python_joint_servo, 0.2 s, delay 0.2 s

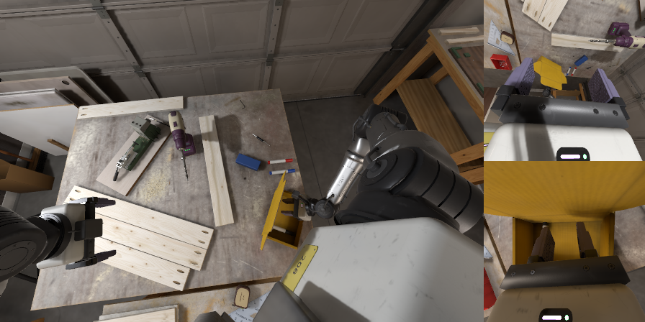R joints 7 59 -106 109 -70 -53 -60, 111 -249 984, 63 38 -68, 44 -89 -9, 40. L joints 74 41 -69 121 86 -96 126, 435 128 1390, 1 -16 -99, 74 -66 11, 94. Torso joints 694. Base. Head -52 69. Camera 194 -44 1817, 22 -29 -93, -79 -62 0
right.servo_j([0.125, 1.023, -1.845, 1.900, -1.216, -0.924, -1.048])
right.gripper.move(0.040)
left.servo_j([1.288, 0.709, -1.200, 2.112, 1.506, -1.681, 2.196])
left.gripper.move(0.094)
torso.move(0.694)
base.move(0.000, 0.000, 0.000)
head.move(-0.908, 1.199)

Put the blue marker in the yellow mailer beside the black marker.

right.servo_j([0.228, 1.182, -1.861, 1.780, -1.457, -0.717, -0.786])
left.servo_j([1.289, 0.709, -1.200, 2.112, 1.507, -1.682, 2.197])
